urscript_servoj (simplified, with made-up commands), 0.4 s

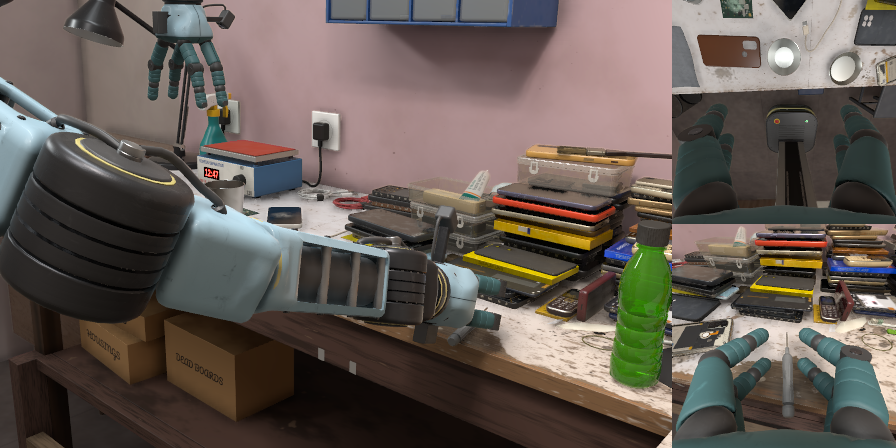R joints -1 75 -21 92 -26 6 -173, 580 -439 753, 90 23 -36, 24 -97 0, 30, tips 19 -23 131, 19 23 131, -19 23 131, -19 -23 131. L joints 111 15 -96 65 -71 98 -40, 541 66 951, 0 0 -100, 0 -100 0, 112, tips 19 66 131, 19 -66 131, -19 -66 131, -19 66 131. Torso joints 539. Camera -100 -897 1070, 68 68 -27, 71 -71 1
right: servoj([-0.0131, 1.3149, -0.3641, 1.6068, -0.4491, 0.1036, -3.0238])
right: rq_move(187)
right: set_thumb([0.019, -0.023, 0.131])
right: set_index([0.019, 0.023, 0.131])
right: set_middle([-0.019, 0.023, 0.131])
right: set_ring([-0.019, -0.023, 0.131])
left: servoj([1.9355, 0.2602, -1.6792, 1.1283, -1.2471, 1.7102, -0.6990])
left: rq_move(0)
left: set_thumb([0.019, 0.066, 0.131])
left: set_index([0.019, -0.066, 0.131])
left: set_middle([-0.019, -0.066, 0.131])
left: set_ring([-0.019, 0.066, 0.131])
set_torso([0.539])

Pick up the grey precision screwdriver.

right: servoj([-0.1406, 0.7308, 0.1620, 1.4990, -0.9443, 0.3967, -3.0500])
left: servoj([1.9344, 0.2610, -1.6799, 1.1295, -1.2480, 1.7088, -0.6989])
